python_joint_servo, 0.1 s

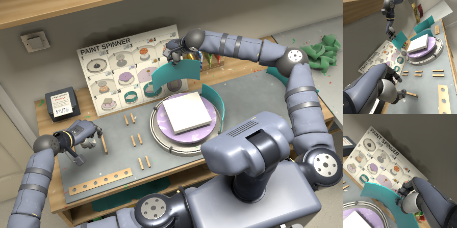R joints 105 17 -100 73 79 -59 49, 677 -9 239, 1 5 -100, 97 25 2, 0, tips 17 45 122, 21 58 124, 4 54 122, -10 40 66, -21 39 60. L joints 75 93 -76 112 123 -47 -44, 458 346 190, 16 -19 -97, -62 74 -25, 10, tips 15 -30 124, 15 -66 126, 6 -44 74, -10 -40 66, -21 -39 60. Torso joints 674. Base. Camera -208 246 1199, 56 -15 -82, -30 -95 -3
right.servo_j([1.825, 0.293, -1.745, 1.272, 1.382, -1.030, 0.851])
right.gripper.move(0.000)
right.move_thumb(0.017, 0.045, 0.122)
right.move_index(0.021, 0.058, 0.124)
right.move_middle(0.004, 0.054, 0.122)
right.move_ring(-0.010, 0.040, 0.066)
right.move_little(-0.021, 0.039, 0.060)
left.servo_j([1.308, 1.620, -1.321, 1.962, 2.145, -0.816, -0.762])
left.gripper.move(0.010)
left.move_thumb(0.015, -0.030, 0.124)
left.move_index(0.015, -0.066, 0.126)
left.move_middle(0.006, -0.044, 0.074)
left.move_ring(-0.010, -0.040, 0.066)
left.move_little(-0.021, -0.039, 0.060)
torso.move(0.674)
base.move(0.000, 0.000, 0.000)

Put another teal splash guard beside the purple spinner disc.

right.servo_j([1.822, 0.299, -1.757, 1.298, 1.346, -1.017, 0.892])
right.move_thumb(0.018, 0.062, 0.113)
right.move_index(0.021, 0.049, 0.121)
right.move_middle(0.004, 0.049, 0.119)
left.gripper.move(0.011)
